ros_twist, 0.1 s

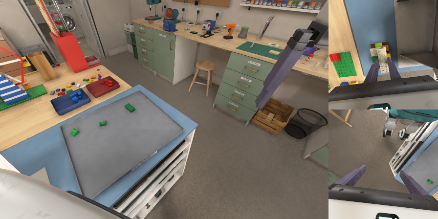R 411 -166 1187, 0 0 -100, 0 100 0, 128. L -69 792 926, 1 1 -100, -43 -90 -1, 31. Base. Head 20 45. Camera 147 24 1369, 66 24 -71, 34 -94 0

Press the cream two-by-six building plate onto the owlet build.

right_twist: {linear: {x: 0.000, y: 0.000, z: 0.000}, angular: {x: 0.00, y: 0.00, z: 0.00}}
right_gripper: {position: 0.128}
left_twist: {linear: {x: -0.001, y: 0.000, z: -0.033}, angular: {x: 0.00, y: 0.00, z: 0.00}}
left_gripper: {position: 0.000}
cmd_vel: {linear: {x: 0.000, y: 0.000}, angular: {z: 0.00}}
head: {pan: 0.00, tilt: 0.00}
